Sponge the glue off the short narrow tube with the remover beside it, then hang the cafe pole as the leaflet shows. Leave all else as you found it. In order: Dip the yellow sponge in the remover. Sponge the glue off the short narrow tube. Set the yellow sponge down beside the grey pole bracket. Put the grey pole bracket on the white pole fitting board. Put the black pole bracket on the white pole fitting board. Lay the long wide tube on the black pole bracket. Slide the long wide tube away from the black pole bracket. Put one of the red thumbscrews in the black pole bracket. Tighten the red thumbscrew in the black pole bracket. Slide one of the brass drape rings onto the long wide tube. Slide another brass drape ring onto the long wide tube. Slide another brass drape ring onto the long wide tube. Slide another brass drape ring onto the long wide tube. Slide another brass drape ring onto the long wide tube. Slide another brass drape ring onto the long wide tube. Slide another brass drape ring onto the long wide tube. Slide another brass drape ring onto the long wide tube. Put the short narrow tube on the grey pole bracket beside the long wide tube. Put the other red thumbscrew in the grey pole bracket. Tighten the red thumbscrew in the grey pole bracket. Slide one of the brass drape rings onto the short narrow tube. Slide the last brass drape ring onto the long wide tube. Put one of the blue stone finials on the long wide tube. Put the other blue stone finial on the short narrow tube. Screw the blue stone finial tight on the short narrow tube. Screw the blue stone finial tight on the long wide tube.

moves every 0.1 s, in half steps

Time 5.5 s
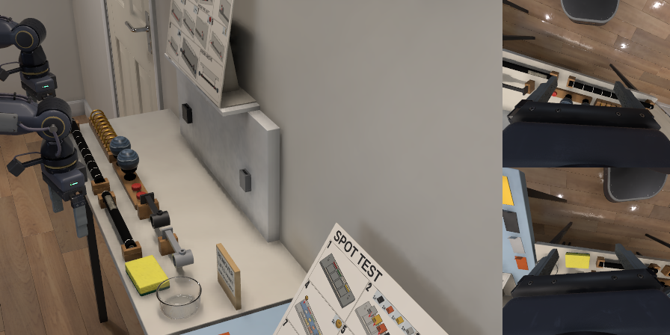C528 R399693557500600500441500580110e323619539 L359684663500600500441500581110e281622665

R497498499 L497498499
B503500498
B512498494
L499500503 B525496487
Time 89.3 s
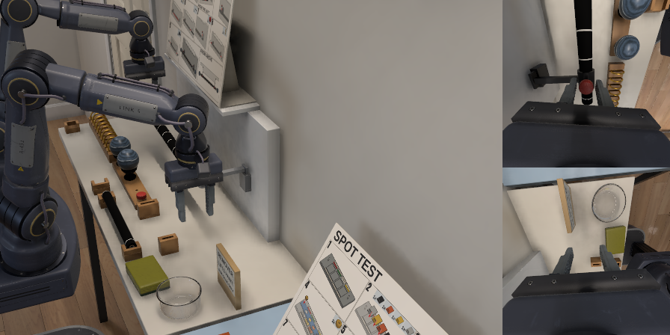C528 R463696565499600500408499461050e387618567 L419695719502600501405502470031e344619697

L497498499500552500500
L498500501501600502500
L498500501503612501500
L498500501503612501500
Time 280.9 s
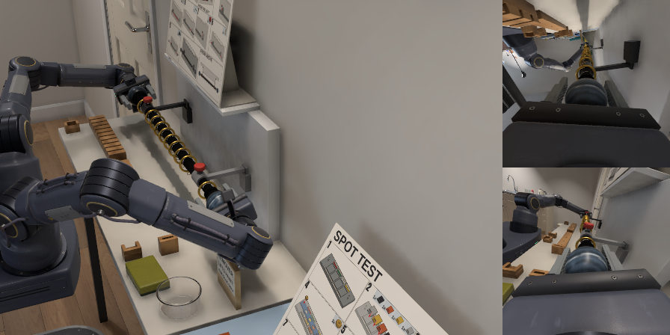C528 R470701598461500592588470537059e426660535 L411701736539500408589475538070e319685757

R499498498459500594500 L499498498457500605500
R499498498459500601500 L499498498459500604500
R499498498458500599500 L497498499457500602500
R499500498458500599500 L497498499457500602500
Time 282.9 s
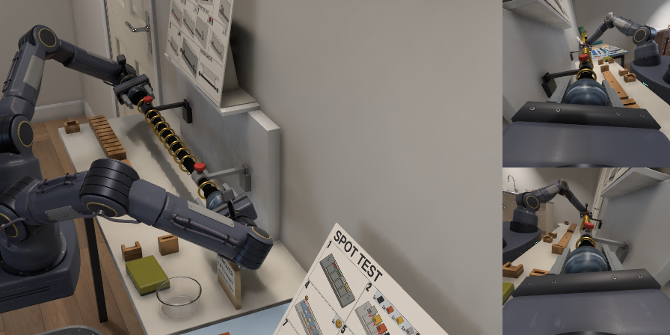C528 R470701597461500592588469537059e426660535 L411701736539501408411528463059e336659749

R498500501459500594500 L499500498542500394500e473526514
R498500501457500602500 L500500500543500395500
R498498501457500602500 L500500500543500395490
R498498501458500599490 L500500500541500396500
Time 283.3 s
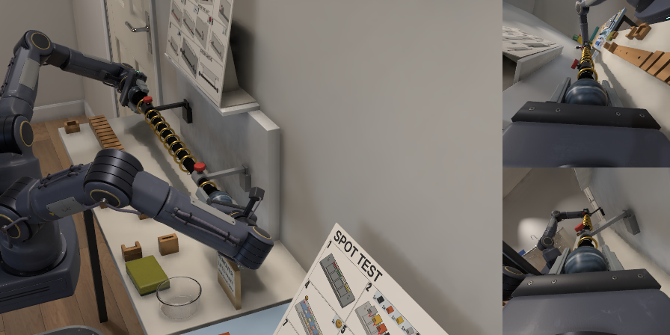C528 R470701597461500592578554533059e428657539 L411701736539500408469594488059e331664751

R498498501458500599500 L500500500541500396500
R498498501456500600514 L500498500543500395500
R498498501458500599511 L500498500541500396500
R498500501465500583500 L499498498541502396500
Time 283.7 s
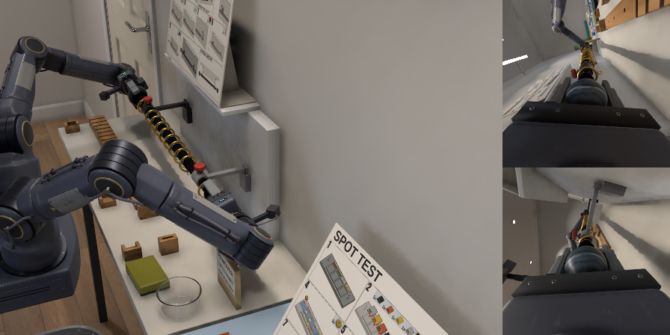C528 R470701598461499592527595512059e429655544 L411701736539500408535593515059e327669753

R498500501492500517500 L499498498542502394500e478544514
R497498499522502444500 L499498498543502395500
R499498498539502407500 L499498498542502394500
R499500498542500401500 L499498498541502396500
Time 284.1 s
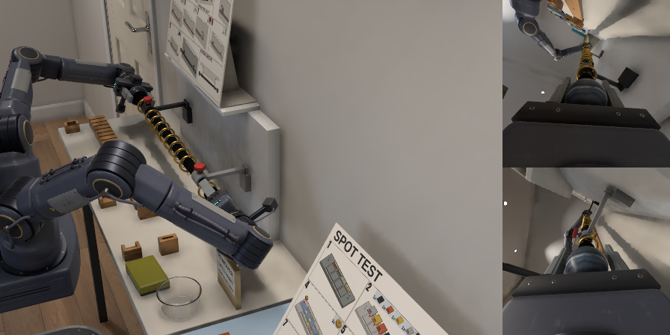C528 R470701598461500592554581523070e428655543 L411701736539501408589524538059e322678756

R499500498543500398500e493516474 L499498498543502395500
R499498498543500398500 L499498498543502395514
R499498498540500402500 L499498498541502396511
R497498499543500398481 L496498498537504408500
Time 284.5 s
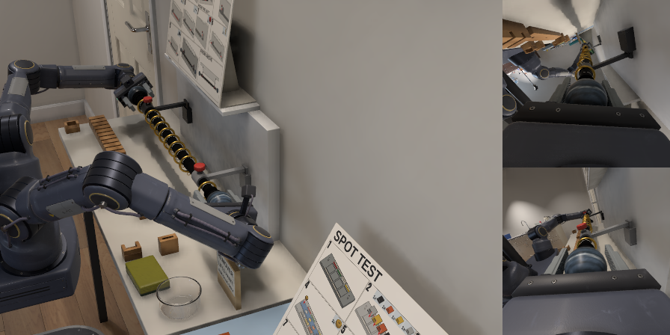C528 R470701598461500592591513539070e427658538 L411701736540500408576444533059e318688757

R499500498542500401500 L496498498507502481500
R499500498536500414500 L496498498476502560500
R499498498507500481500 L499498498460502598500
R499498498477500557500 L500500500457502605500
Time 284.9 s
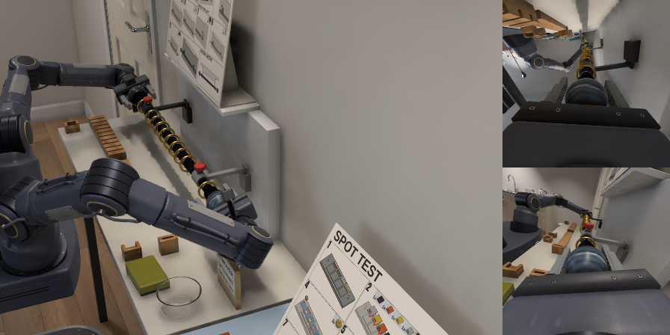C528 R470701598461500592588470537059e426660535 L411701736539500408589474538070e319685757

R499498498462500594500 L500500500455502606500
R499498498458500599500 L497498499457500602500
R500498500458500599500 L499498498459500604500
R500498500458500599500 L499498498459500604500
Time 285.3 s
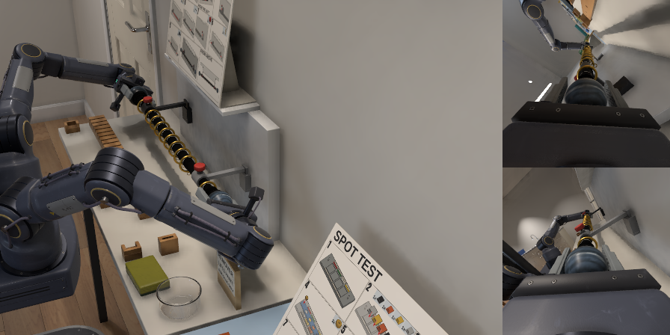C528 R470701598461499592577554533059e428657540 L411701736539500408571564530070e323675755

R500498500456500600500 L499498498457500605500
R497500499457500597514 L497500499457500602500
R497500499458500599511e504492514 L497500499457500605500e521476492
R500500500462500587500 L499498498457500605500
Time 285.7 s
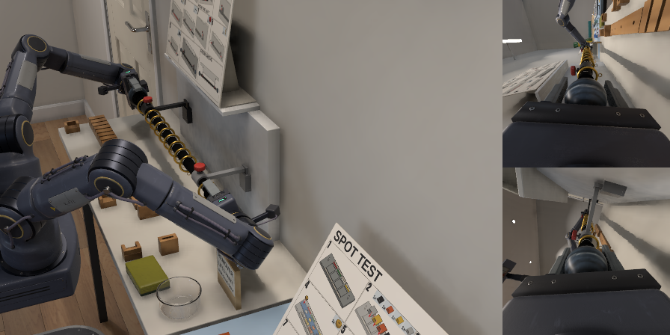C528 R469701598461499592519598509062e429655544 L411701736539500408504600502070e328668753

R500498500490500518500 L499498498457500605500
R497498499523500443500 L499498498456500603500
R496500498541500406500 L497498499457500605500
R499500498542502401500 L499498498457502602500
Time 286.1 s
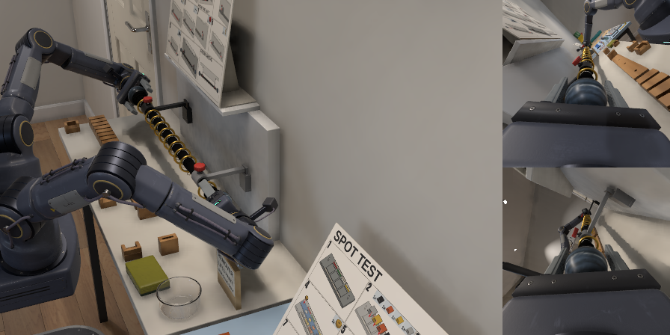C528 R470701598461500592554581523070e429655543 L411701736539500408435571473070e333662751

R499498498542502401500 L499498498457500602500
R497498499543500398500 L497500499457500605481
R497500499541500399500 L497500499457500605500
R499498498541500399481 L499498498462500590500
